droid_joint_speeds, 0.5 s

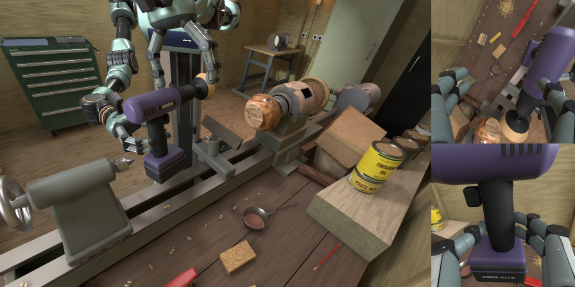R joints 48 -15 38 82 -51 -3, 740 127 1139, 46 89 -1, 89 -46 -1, 35, tips 0 -30 145, 12 22 147, -12 22 147. L joints 88 -9 31 -17 -110 77, 723 197 1288, 17 24 -95, -25 -93 -28, 100, tips 0 59 145, 12 -58 147, -12 -58 147. Torso joints 822. Camera 1094 288 1413, -80 -4 -59, -11 99 8

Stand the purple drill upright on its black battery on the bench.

[0.00, 0.00, -0.02, 0.04, 0.01, -0.03, 0.84, 0.000, 0.000, 0.000, 0.000, 0.000, 0.000, 0.000, 0.000, 0.000, -0.10, -0.34, 0.09, -0.35, -0.05, -0.31, 0.20, 0.000, 0.000, 0.000, 0.000, 0.000, 0.000, 0.000, 0.000, 0.000, 0.000]
